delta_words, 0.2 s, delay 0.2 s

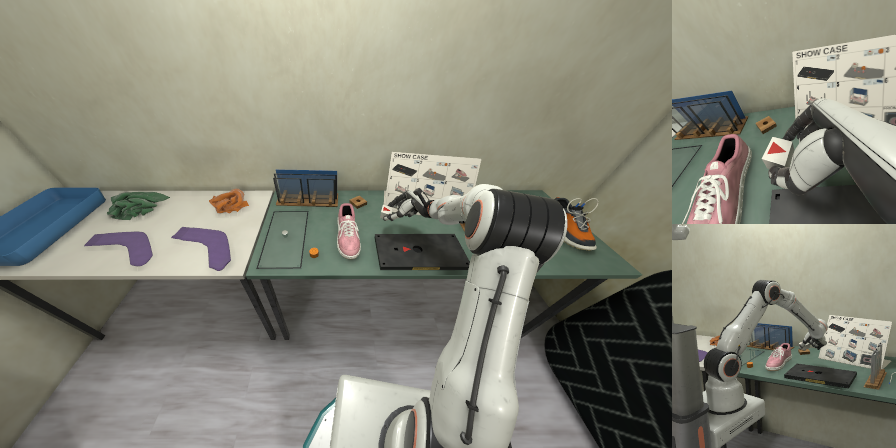R 228 626 750, -67 71 21, 28 -2 96, 28, tips 21 33 176, 21 100 178, 9 64 89, -15 61 79, -31 59 72. Base. Camera 763, 0 68 73, 100 0 0

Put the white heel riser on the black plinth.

R right 34 down 36 near 86 ccw 13 close 15t500515497i502486497m500500500r500501500l501499500 B500500500
